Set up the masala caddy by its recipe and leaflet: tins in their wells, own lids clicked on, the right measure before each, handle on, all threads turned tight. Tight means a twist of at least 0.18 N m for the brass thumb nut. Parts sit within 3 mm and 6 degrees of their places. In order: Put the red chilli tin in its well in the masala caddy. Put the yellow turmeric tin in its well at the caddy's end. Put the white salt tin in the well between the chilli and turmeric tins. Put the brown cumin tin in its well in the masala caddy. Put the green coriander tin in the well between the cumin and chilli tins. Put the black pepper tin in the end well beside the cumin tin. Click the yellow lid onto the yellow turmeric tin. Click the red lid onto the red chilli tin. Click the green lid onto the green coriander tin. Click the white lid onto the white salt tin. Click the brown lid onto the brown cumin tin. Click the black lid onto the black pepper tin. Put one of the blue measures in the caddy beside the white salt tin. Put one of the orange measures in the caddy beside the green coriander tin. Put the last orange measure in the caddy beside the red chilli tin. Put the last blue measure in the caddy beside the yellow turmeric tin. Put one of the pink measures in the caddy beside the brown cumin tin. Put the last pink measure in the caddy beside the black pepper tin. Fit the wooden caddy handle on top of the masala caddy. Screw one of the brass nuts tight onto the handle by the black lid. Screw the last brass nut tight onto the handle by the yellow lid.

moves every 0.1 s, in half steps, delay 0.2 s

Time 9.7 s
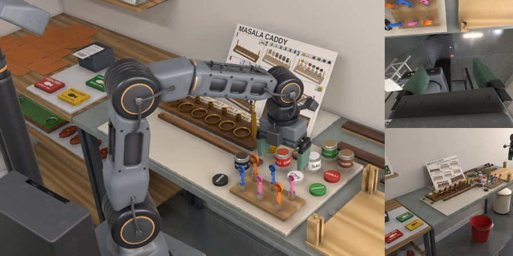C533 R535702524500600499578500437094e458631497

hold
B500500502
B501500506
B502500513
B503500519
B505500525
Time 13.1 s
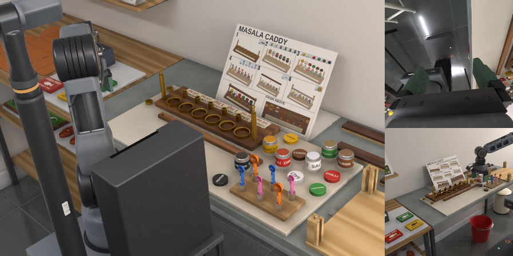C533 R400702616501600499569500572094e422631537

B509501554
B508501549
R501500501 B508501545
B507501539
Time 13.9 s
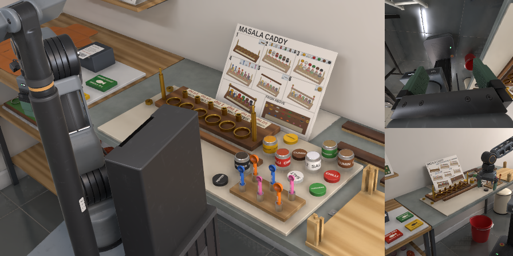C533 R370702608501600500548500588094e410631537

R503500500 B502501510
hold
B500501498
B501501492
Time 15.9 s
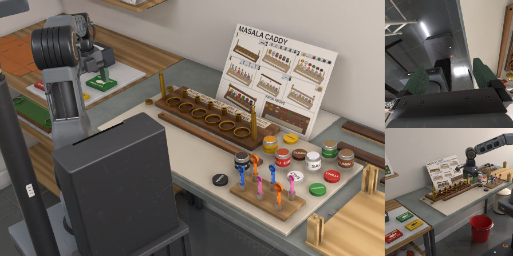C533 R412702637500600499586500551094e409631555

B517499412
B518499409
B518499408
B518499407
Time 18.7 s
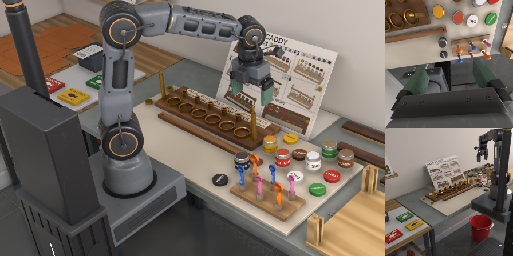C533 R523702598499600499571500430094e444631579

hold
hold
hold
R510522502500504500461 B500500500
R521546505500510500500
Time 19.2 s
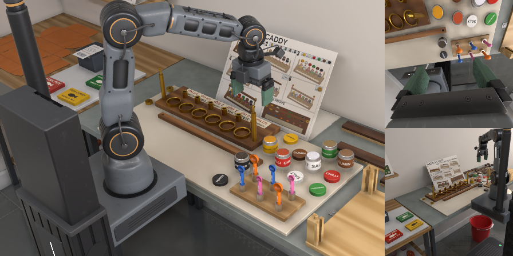C533 R523702598499600499571500430094e444631579

R533566506500514500500
R537578506500516500500
R540586509501518498500
R543586508501518498500
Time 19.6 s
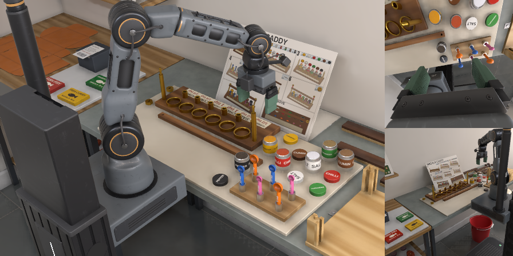C533 R530715599499600499564500423077e454633581

R541586507501516498500
R540586509501518498500
R540584509501518498500
R537580506501516498500
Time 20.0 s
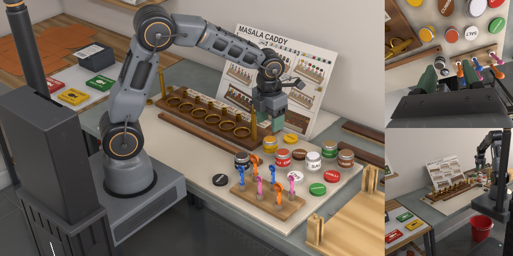C533 R539735601499600500553500415055e469640585

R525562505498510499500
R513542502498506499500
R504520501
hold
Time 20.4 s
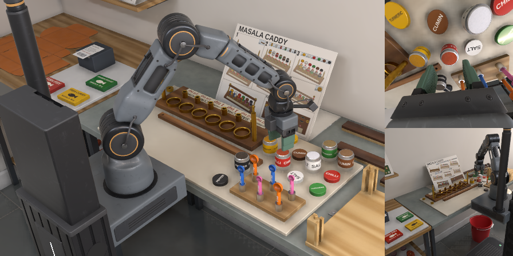C533 R544749602500600499545500411055e480647587

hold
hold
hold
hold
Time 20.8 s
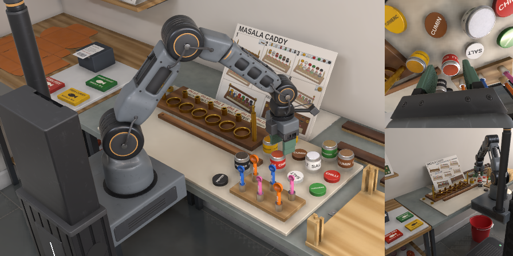C533 R545749602500600500545500411055e480647587

hold
R486496493
R470490484
R457486478
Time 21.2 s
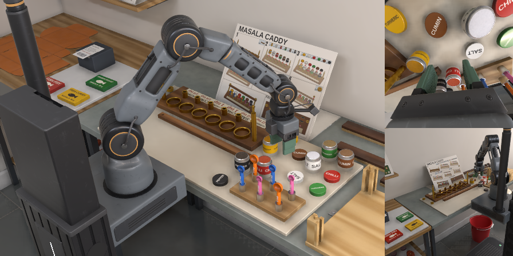C533 R543749601500600500545500411055e479646587

R454486475
R467498482
R481510489
R493510495
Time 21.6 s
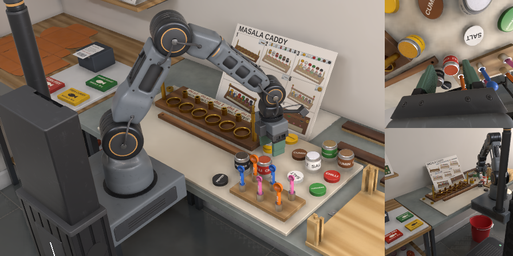C533 R534747596500600500545500411055e472641584

R498504499
hold
hold
hold
hold
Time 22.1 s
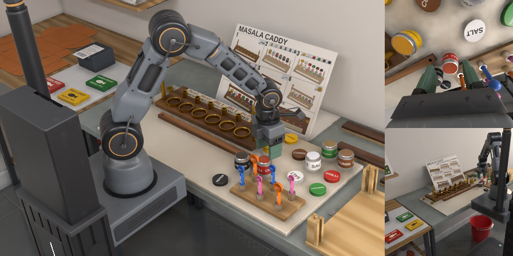C533 R534748596500600500545500411055e473641584

hold
R489494495
R478492490
R481500489
R489508495
R497508498
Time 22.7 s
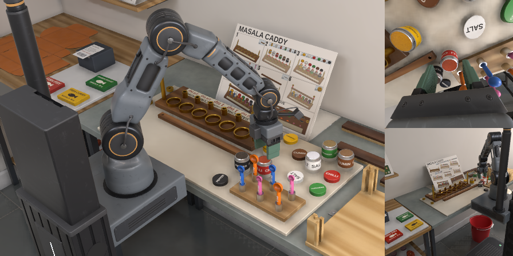C533 R530748594500600500545500411055e470640583

hold
hold
hold
hold
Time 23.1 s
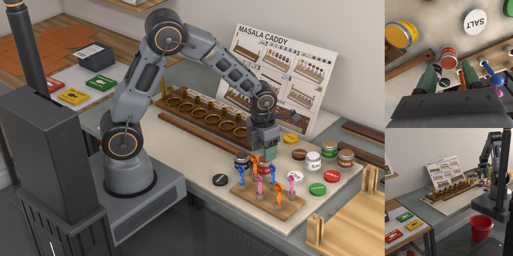C533 R530749594500600500545500411055e470640583

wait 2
R499518502
R499534502
R500540500
R500538500
R500532500
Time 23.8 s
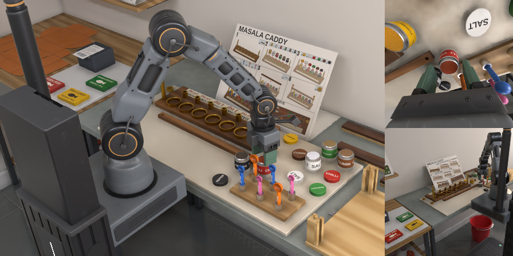C533 R530756594500600500545500411055e474642584

R500524500
R500512500
hold
R500500500
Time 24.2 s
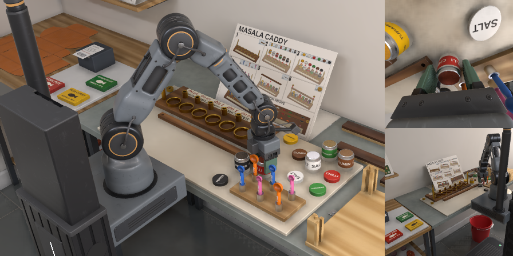C533 R530760594500600500545500411055e477645585

hold
R500500500500500500460
R500500500500500500460
R500500500500500500460
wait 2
R500500500500500500460
R500496500500500500490
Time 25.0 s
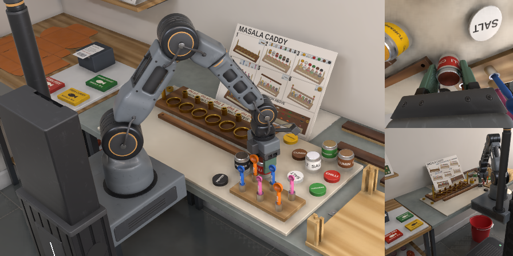C533 R530760594500600500545500411045e477645585

R499472502500500500490
R497446508500500500490
R487428525
R475424546
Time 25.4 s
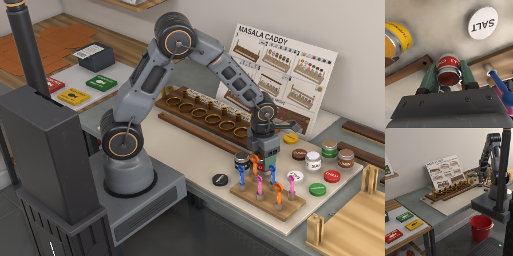C533 R529752596500600500545500411045e473642584

R464444570
R457468587
R452482593
R449488594
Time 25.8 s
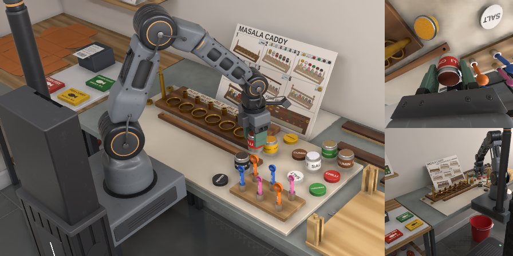C533 R521741612501600499545499411045e462636587

R448496596
R451502595
R453506596
R452510593
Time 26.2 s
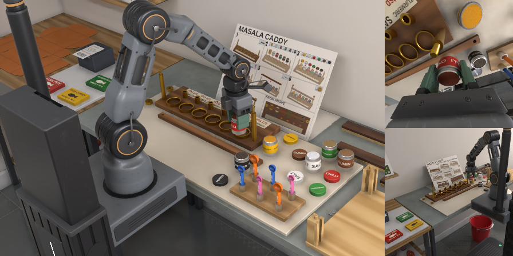C533 R510740633501600499545499411045e458636594

R451518595
R452522593
R453524592
R456526588
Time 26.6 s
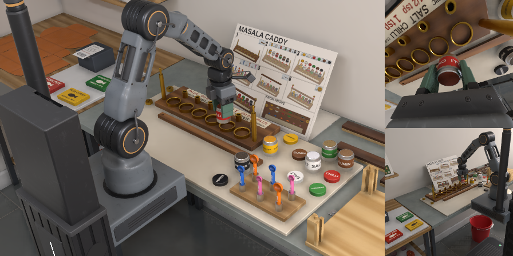C533 R500743651501600499545499411045e457639604

R467528565502500501500
R482526536
R493518514
hold
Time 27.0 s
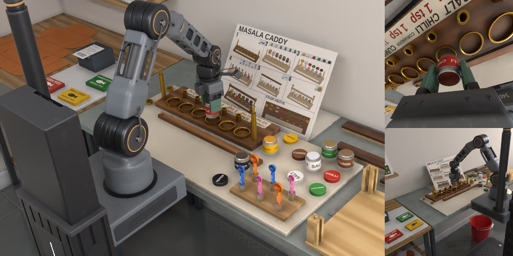C533 R493749665500600499545499411045e457643613

hold
hold
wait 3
R504504501
R509510501
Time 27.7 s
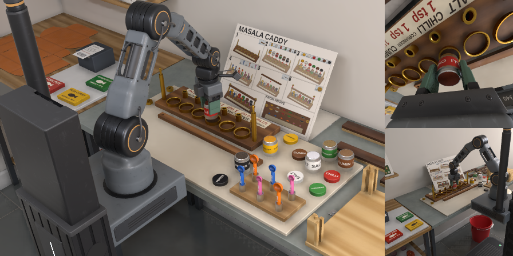C533 R493750665500600500545500411045e457644613

R507516500
R503518499
R499518497
R500516500
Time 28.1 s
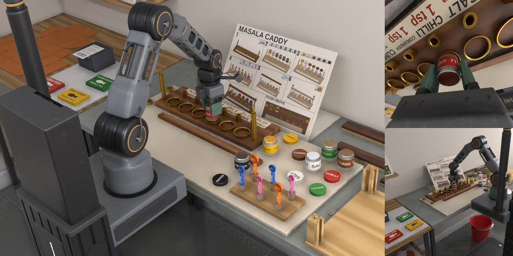C533 R494754665500600500545500411045e459645615

hold
R500502500
hold
hold
R500502500500500500510
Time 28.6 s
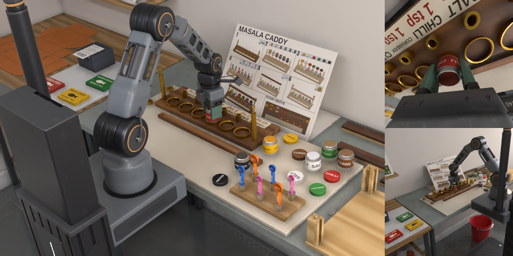C533 R494755666500600500545500411045e460646616

hold
hold
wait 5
R500474500
R502450494500498500500
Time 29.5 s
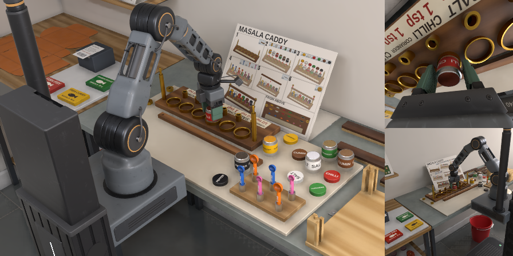C533 R494755666500600500545500411055e460646616

R510446468502488501500
R519452440500476500500
R527468419500468500500
R529486408500466500500
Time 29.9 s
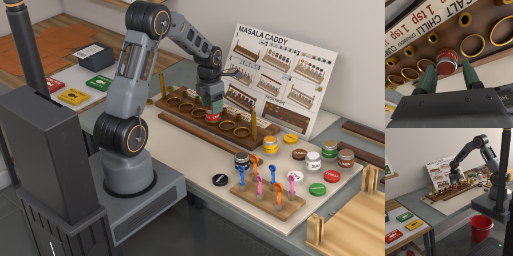C533 R496746661500600500551500414055e456640607

R532494405498466499500
R535494405498466499500
R539494408498466499500
R546494410498464499500
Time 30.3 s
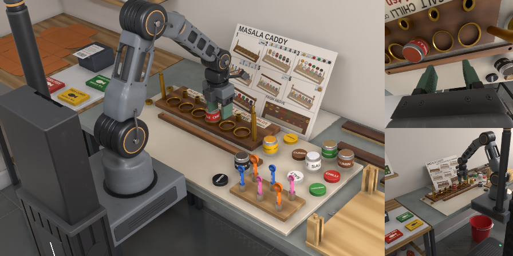C533 R502742641500600500571500430055e455636596

R559494419498460499500
R572494435498456499500
R587496463498452499500
R593500489498452499500
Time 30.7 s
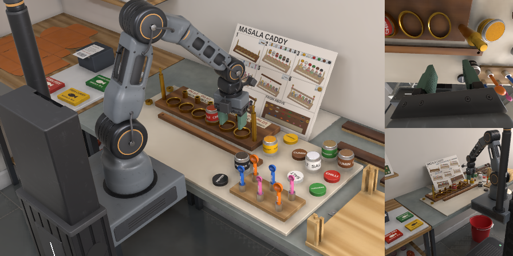C533 R513741622500600501589500453055e459636590

R590518504498460499500
R576536509498470499500
R548544509498482499500
R518540505
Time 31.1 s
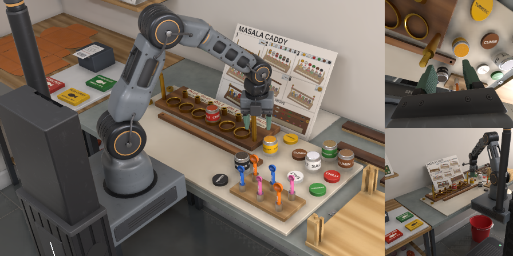C533 R533743620500600500599500484055e473643594

R504524501
R502508501
hold
hold
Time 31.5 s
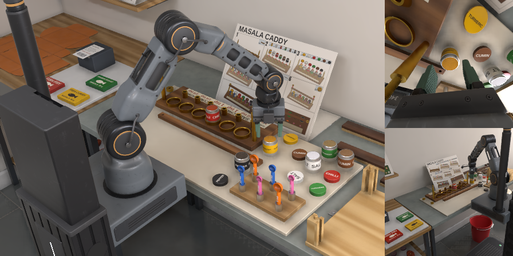C533 R537749621500600500599500490055e477646595

hold
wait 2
R503516499
R504532498
R504538498
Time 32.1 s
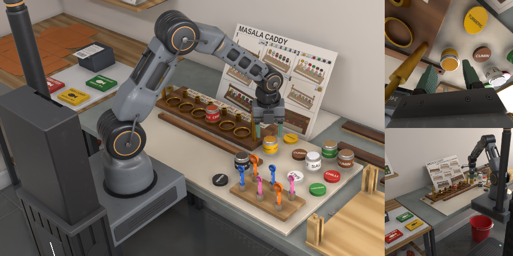C533 R537750621500600500599500490055e477647595

R501534498
R500528500
R498524499
hold
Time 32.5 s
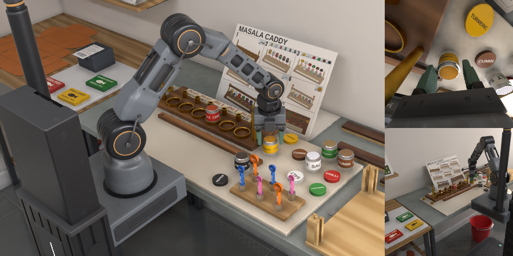C533 R538758620500600500599500490055e481650597

R500504500
R500500500
hold
R500500500500500500460
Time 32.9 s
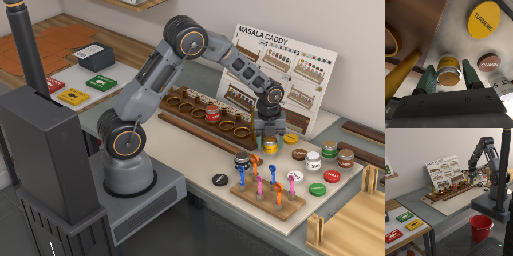C533 R537760620500600500599500490055e482651597

R500500500500500500460
R500500500500500500460
R500500500500500500460
R500500500500500500490
R500500500500500500490
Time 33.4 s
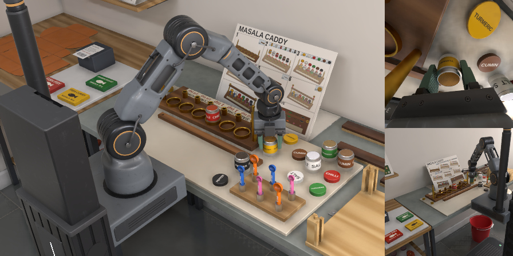C533 R537760620500600500599500490045e482651597

R500494500500500500490
R500470500
R500442500
R500414500
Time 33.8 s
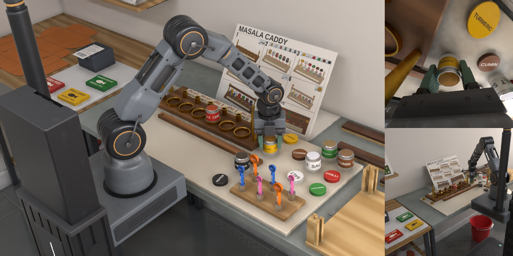C533 R537758620500600500599500490045e480650597

R500398500
R499390502
R497390505
R485396519500494500500
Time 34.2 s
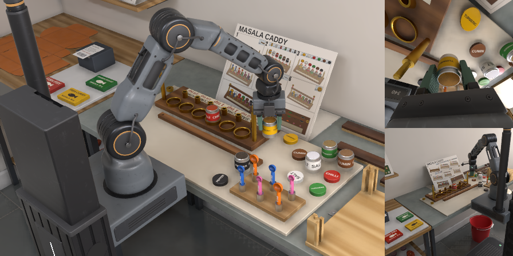C533 R537733620500600500599500489045e471642593

R469410534500490500500
R451434553500484500500
R438464569501480503500
R435504572501480503500
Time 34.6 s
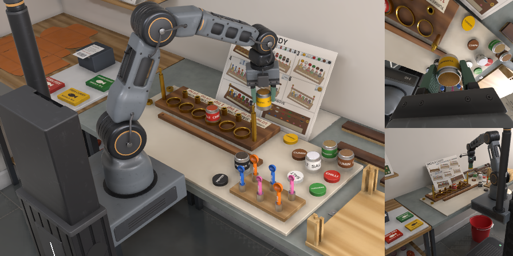C533 R529716630501600500600499499045e460636591

R443542565500480500500
R460576543
R480598522502496501500
R493608510
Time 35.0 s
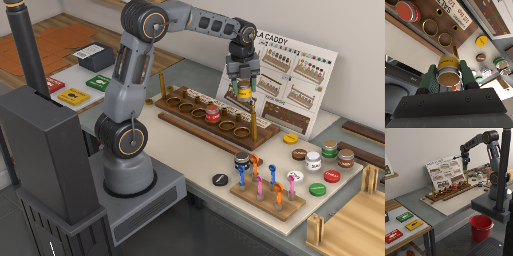C533 R518724641501600499599500510045e458637596

R499602502
R498582499
R501556498
R500526500
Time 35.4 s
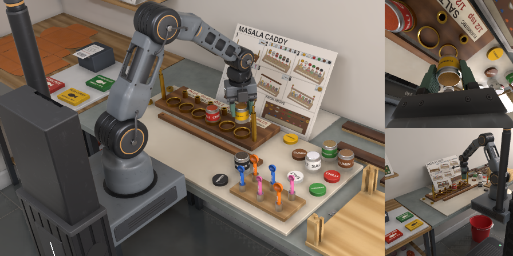C533 R517746642500600500599500511045e466642602

hold
R500500500
hold
hold
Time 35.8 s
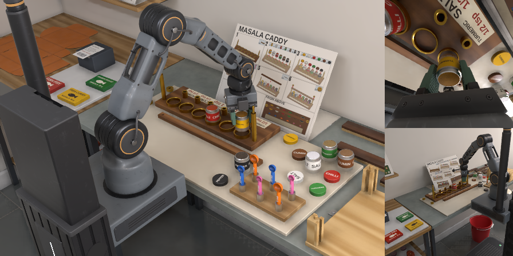C533 R517749642500600500599500511045e467643603

hold
hold
R497508498
R495516497
R497518498
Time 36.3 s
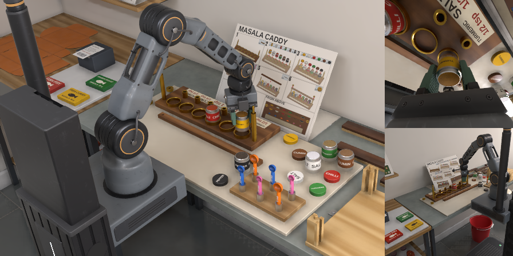C533 R517751642500600500599500511045e467644604

R500518500
R500518500
R500516500
hold
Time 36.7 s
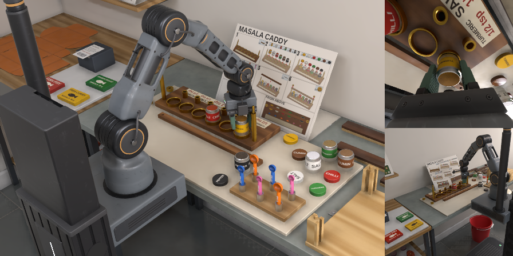C533 R517755642500600500599500511045e469645605

R501502498
hold
hold
R500502500500500500510
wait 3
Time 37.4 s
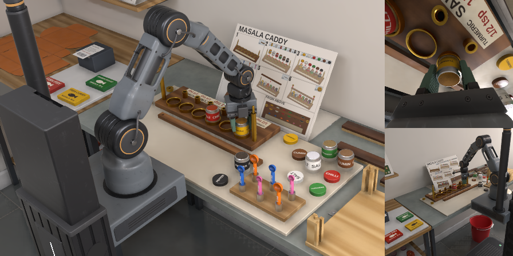C533 R517755642500600500599500511045e470646605

hold
hold
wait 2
R500474500
R500446500
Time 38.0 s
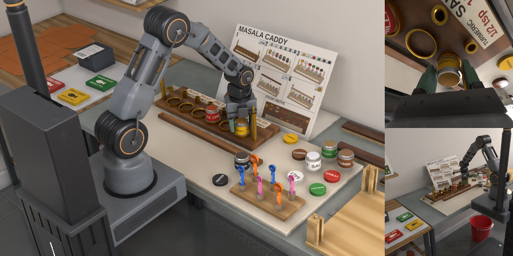C533 R517756642500600500599500511055e470646605

R501422498
R505408496
R515406486
R528412473
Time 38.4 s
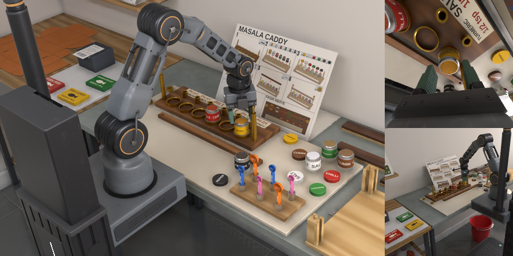C533 R517742642500600500599500511055e463640600

R545434456
R560458445
R568488437
R570514434
